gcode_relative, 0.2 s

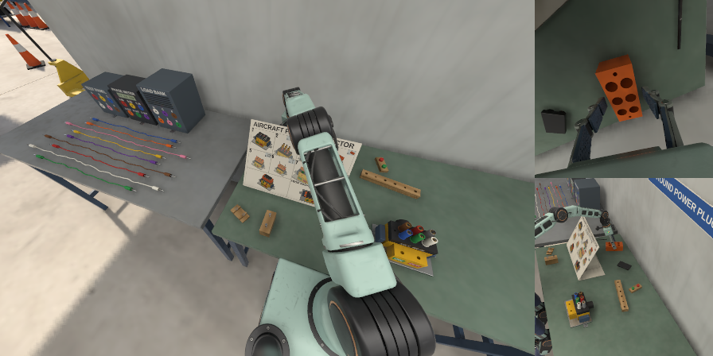R 739 267 54, 32 -9 -94, 26 97 0, 78. Base. Camera -11 159 699, 55 20 -81, 33 -94 0

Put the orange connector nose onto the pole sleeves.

G91 G1 X-0.4 Y-0.3 Z-7.6
